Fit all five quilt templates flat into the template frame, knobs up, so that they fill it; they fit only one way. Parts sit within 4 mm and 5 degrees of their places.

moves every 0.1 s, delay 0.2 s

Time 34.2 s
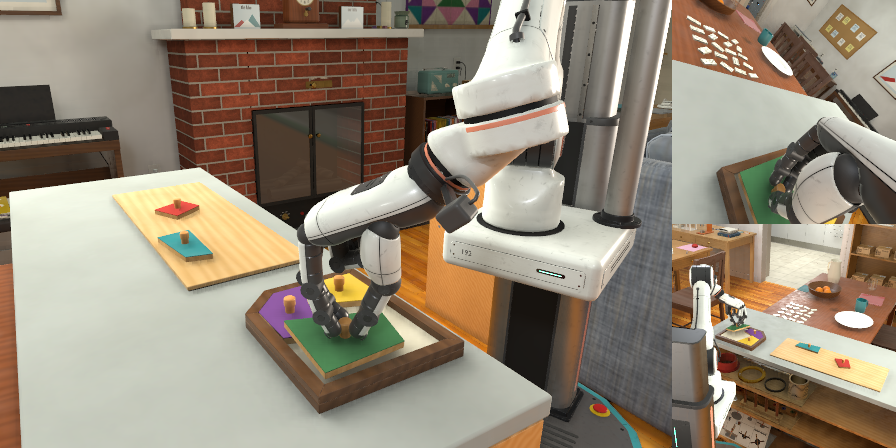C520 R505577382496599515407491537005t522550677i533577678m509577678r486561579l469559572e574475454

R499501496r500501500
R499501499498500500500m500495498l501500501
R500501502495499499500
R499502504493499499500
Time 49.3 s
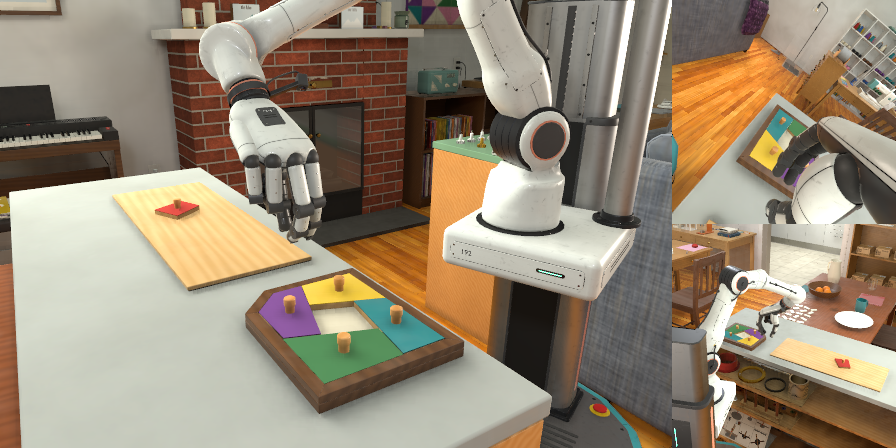C520 R482569443503600499551497414031t521540677i534592678m509592678r486557594l470555584e553468493

R465500544501514501500
R465500544501514501500
R465499543501513501500
R465499543501513501500
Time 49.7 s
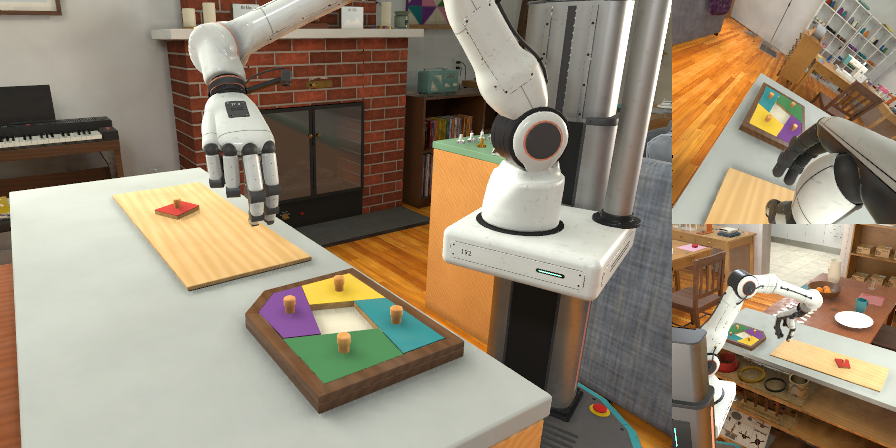C520 R466569462503600499532498405031t521540677i534592678m509592678r486557594l470555584e547470500

R466500542501514502500
R466500543502514502500
R466499542502513501500
R465500542501513501500
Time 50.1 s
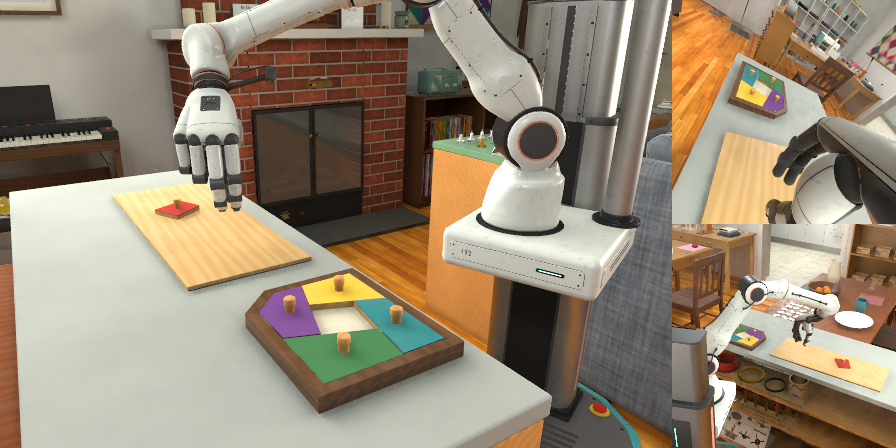C520 R450569480502600499512499401031t521540677i534592678m509592678r486557594l470556584e540475507

R465500542501514502500
R466500542501514502500
R466499543501514502500
R466500541501513502500
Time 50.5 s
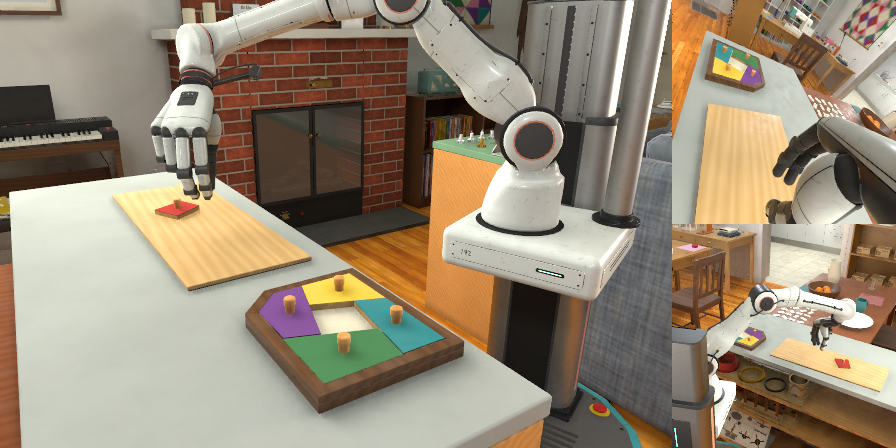C520 R434569499502600500491500400031t521540677i534592678m509592678r486557594l470556584e532483515

R467502539501513502500
R472507534501511502500
R479511526501508502500
R487513515501505502500
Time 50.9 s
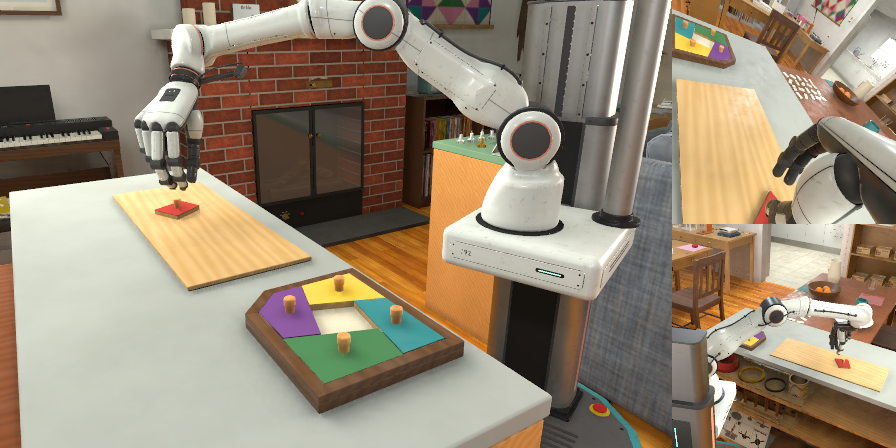C520 R420569516502600499471500404031t521540677i534592678m509592678r486557594l470556584e524494523

R493510507
R498505501
R500501499501500501500
hold
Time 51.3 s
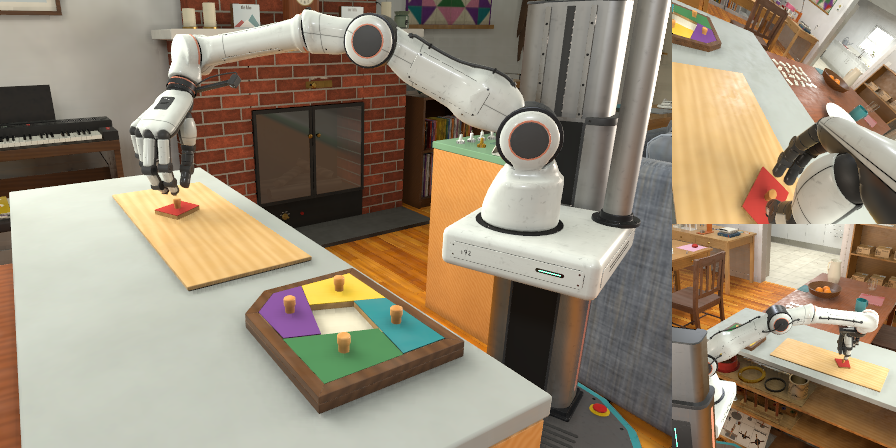C520 R414574522501600500465500406031t521540677i534592678m509592678r486557594l470556584e519502527

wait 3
R501499499
R502499498
hold
hold
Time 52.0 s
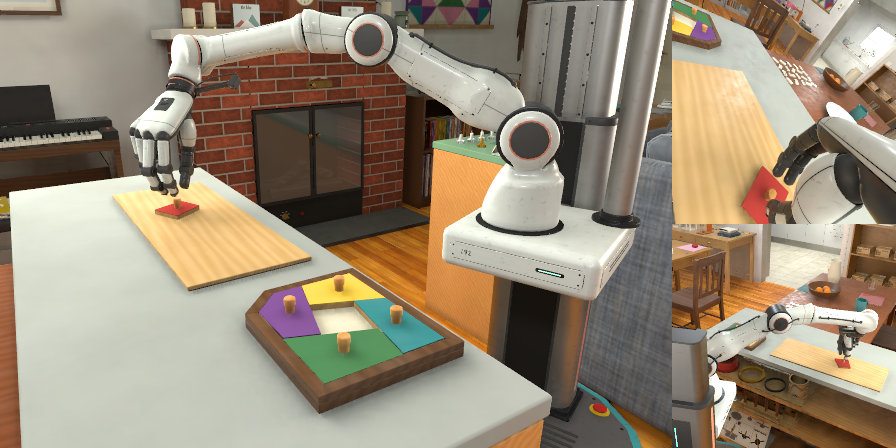C520 R414575522501600501465501406031t521540677i534592678m509592678r486557594l470556584e520502526

hold
R500508500t500504500i500498500m500497500
R499517500t500506500i500496500m500495500
R499519500i500496500m500494500
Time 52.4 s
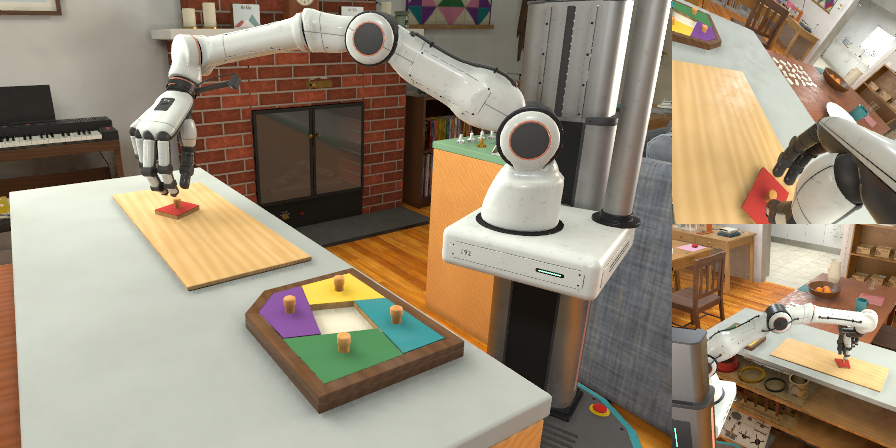C520 R414575522500600501465501406030t521540677i534592678m509592678r486557594l470555584e520501526

R500513500t500505500i500495500m500494500
R501506500t500505500i500495500m500494500
R501501500500500501500t500505500i500495500m500494500
R501499500t500505500i500495500m500494500
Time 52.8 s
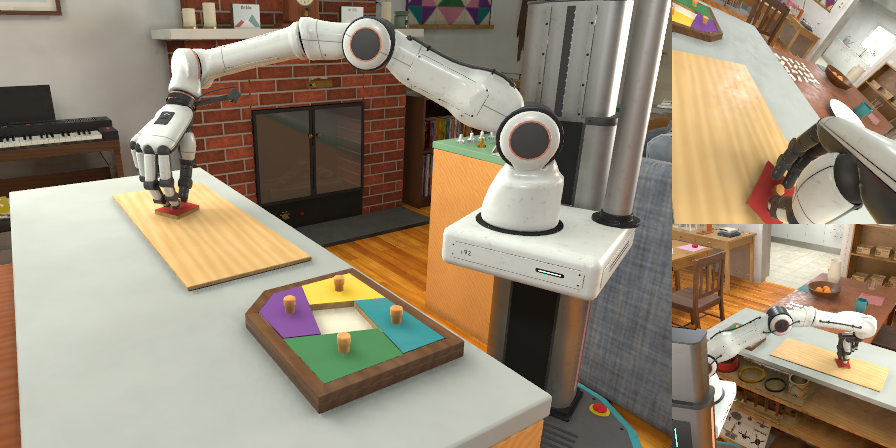C520 R414582522501600500465501406017t521547677i534586678m509585678r486557594l470556584e519504526

Rt500505500i500495500m500494500
Rt500500499i500495500m500499499
Ri500495500
Rt500505499i500499500m500497499
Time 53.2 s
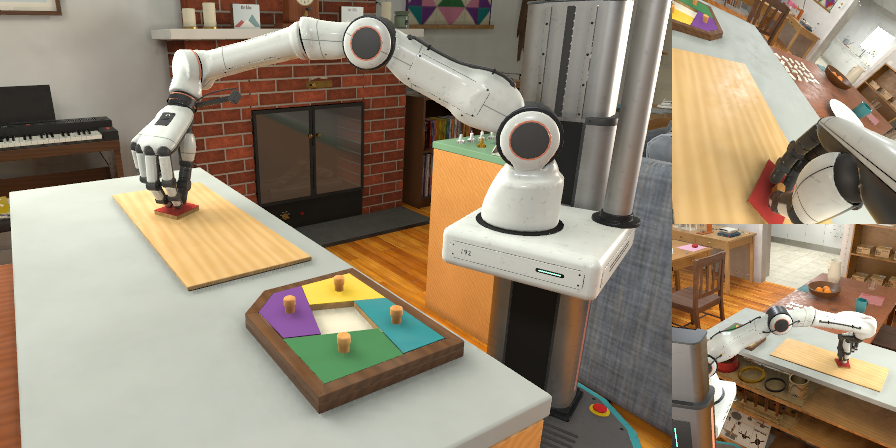C520 R414582522500600500465500406007t522551677i534580678m509579679r486557594l470556584e519503526

Rt500510498i499499499m500495499r500500498l500500499
Rt501511498m500494499r500500496l500500496
R501496500i499497499m500495498r500500496l501500496
R502491499t500508498r500500496l501501496
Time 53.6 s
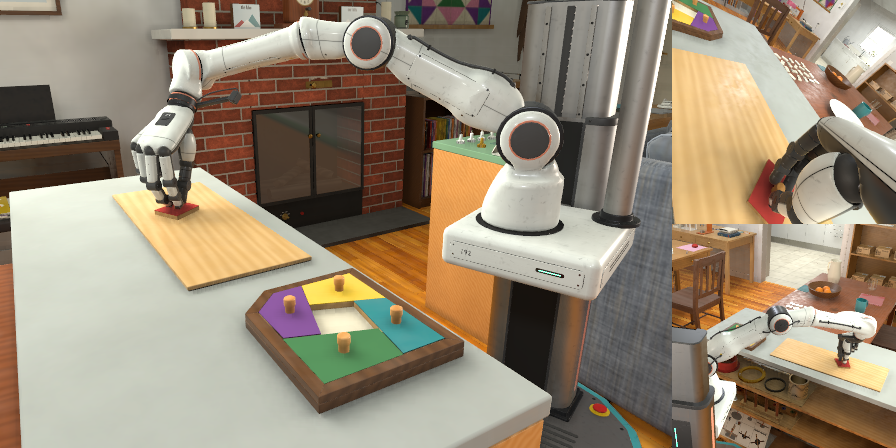C520 R414582522500600500465500406005t522552677i534579678m509579679r486557593l470556584e519503526

R503480497i499495498r500500496l501501496
R506471492500499500500i499496498r500500496
R515470480500496500500m499495497r500501496l500501497
R524477468501494499500r499501496l500501497
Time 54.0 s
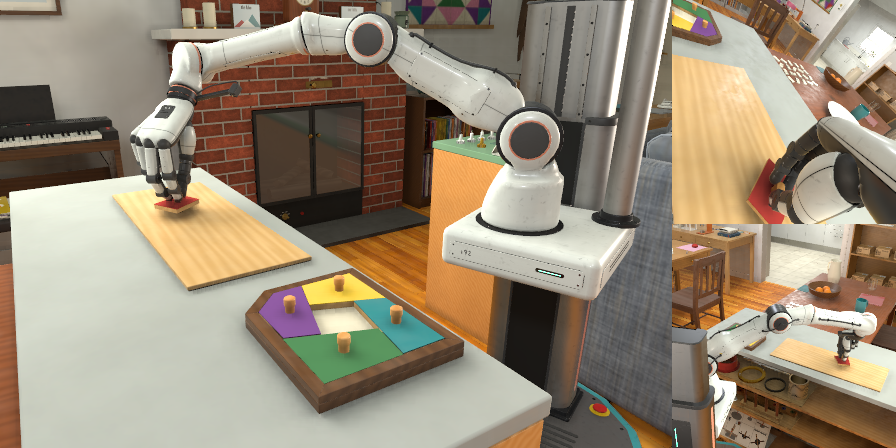C520 R414577521500600500466500406005t522552677i534579678m509578679r486557587l470557578e520502526

R529486460501493499500
R531494457501492498500t500509497i499495498m500495498r499501497l500501498
R531499457501492498500t500510497l500501498
R531499456501492498500t499511496r500502498l500501498
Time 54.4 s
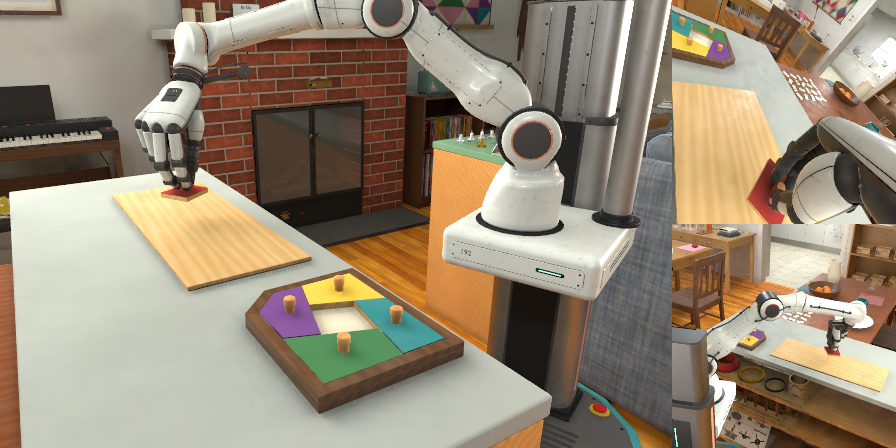C520 R425568507500600502474501403004t522552677i534579678m508578678r486557583l470558575e527489520

R532499456501492498500t499511497l500501499
R532499456501492498500m500494498r500502499
R531499457500493498500t500510497r500502499
R531499456500493498500
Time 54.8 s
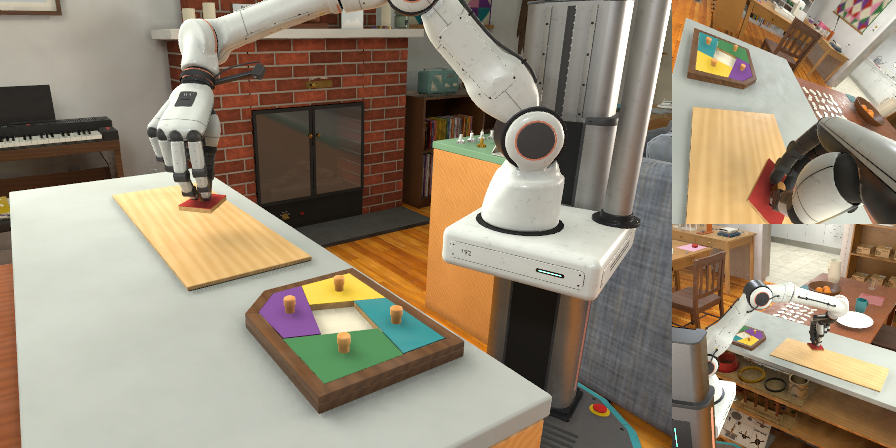C520 R438569488502600504486504401004t522553677i534579678m509578678r486559580l469559572e536479511

R532499456500492498500
R532499456500492498500
R532499457500492498500
R532499457500492498500
